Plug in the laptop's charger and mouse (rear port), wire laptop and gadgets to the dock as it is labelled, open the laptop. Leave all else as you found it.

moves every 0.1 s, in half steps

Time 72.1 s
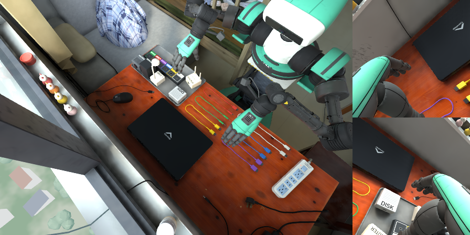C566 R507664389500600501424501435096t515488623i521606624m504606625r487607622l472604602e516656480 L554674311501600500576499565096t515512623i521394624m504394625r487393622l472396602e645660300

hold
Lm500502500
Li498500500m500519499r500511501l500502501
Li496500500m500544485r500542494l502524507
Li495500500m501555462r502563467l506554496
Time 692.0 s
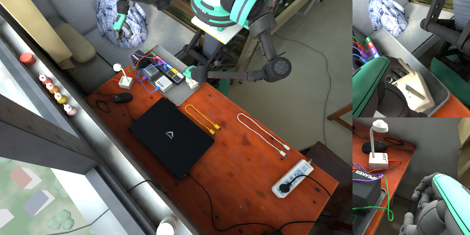C566 R419690459527593474430500429014t518526606i517568608m506543575r490540566l478539560e465689548 L519708402515598509550500413080t515501624i521406625m504406625r488405622l472404606e604660377

hold
hold
L499500504t500493500i500506500m500505500r500504500l500504502
L498500506
Lt500494500i500506500m500505500r500504500l500504502
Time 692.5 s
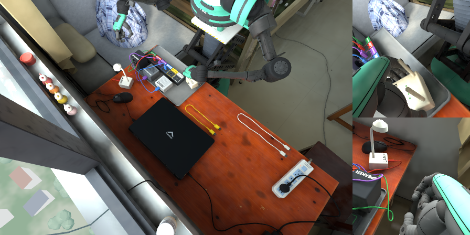C566 R419690459527593474430500429014t518526606i517568608m506543575r490540566l478539560e465689548 L519708403515598509550500413070t515495624i521411625m504410625r488408622l472407608e604660377

Lt500498500i500506500m500505500r500504500l500503501
Lt500499500i500501500m500505500r500504500l501504501
Lm500505500r500504500l500505500
Lt500487500i500506500m500502500r500507500l500505500
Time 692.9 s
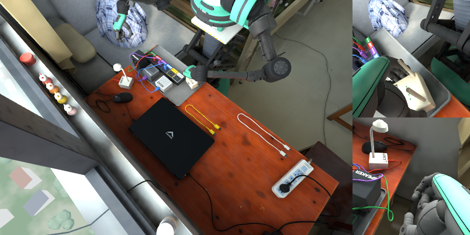C566 R419690459527593474430500429014t518526606i517568608m506543575r490540566l478539560e465689548 L519708403515598509550500413068t516496624i521413625m504414625r488413622l473415610e603660377

Lt502462495i500519499m500507499l499496499
Lt504442483i499529495m500513497l500495499
Lt504438478i499532494m500515497r500508499l500497499
Lt504440477i499535493m501518497l500501500
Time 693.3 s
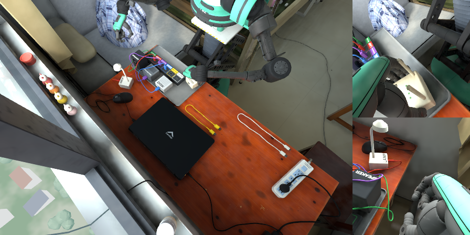C566 R419690459527593474430500429014t518526606i517568608m506543575r490540566l478539560e465689548 L519708403515598509550500413063t517492625i520413625m503414625r487414622l473412609e603660377

Lm501519496
R501500498t499497500i500503500 L499496502t503441477i500536492l500502501
R505500491500506500500t499495501i499505500 L499472502
R508498481500514500500 L500444500
R513496473500520500500t500497500 L500416500l500499500
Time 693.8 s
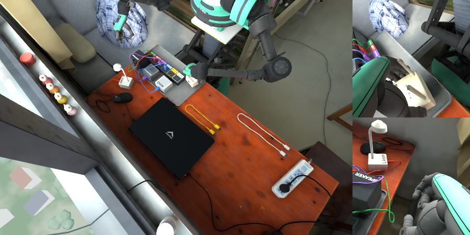C566 R419690457526593473427500432020t517522607i517572608m506543575r490540566l478539560e465689547 L519703403515598509550500413063t517491625i520413625m504414625r487414622l472414610e603659376

R515498467500522500500 L498398499
R516498463500524500500 L480398502500504500500
R516498463500526500500 L457414503500508500500
R514498460500526500500 L425452504500514500500
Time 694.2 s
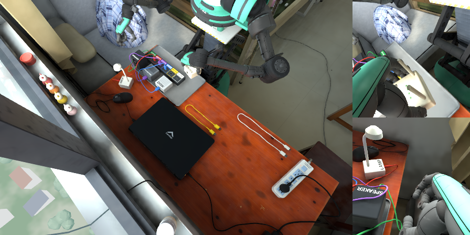C566 R423690449521593469416500446022t517521606i516573608m506543575r490540566l478539560e465691542 L515683403515599508548500412063t517491625i520413625m504414625r487414622l472413610e596656373

R514498460500526500500 L402488505500520500500t502441477
R517498459500526500500 L391508506499522502500
R517498459499526502500 L391512506499522502500
R516498461499528502500 L394514505497522501500
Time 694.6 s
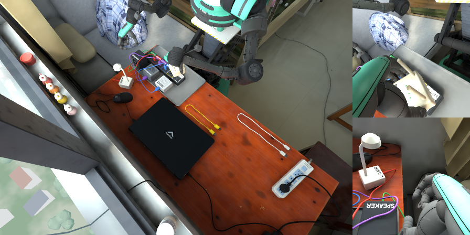C566 R426690441514593465407500463022t517521606i516573608m506543575r490540566l478539560e464693534 L493683403516599506534500406063t516491625i520413625m504414625r487414622l472413610e569659373

R518498462500526500500 L394514505497522503500
R518498464500524500500 L393514507499522504500t501441477
R515496467500522500500 L396514505499520504500
R511498472500518500500 L415512505499518504500
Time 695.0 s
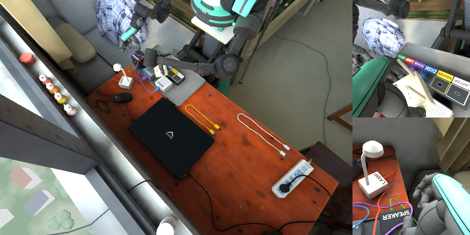C566 R428689434508593464402500479022t517521606i516573608m506543575r490540566l478539560e464695523 L474685404516599504520500402063t515492625i520414625m504414625r487414622l472413610e545655381

R509498478500514500500 L439510502497514503500
R508498488500508500500 L466504500
hold
hold
